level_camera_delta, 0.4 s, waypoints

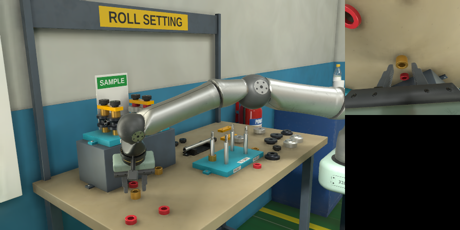R -123 388 844, -7 91 42, -98 0 -18, 42. Base. Camera 1272, -1 20 98, 100 3 0

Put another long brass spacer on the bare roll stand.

R500512500500501500500 B500500500
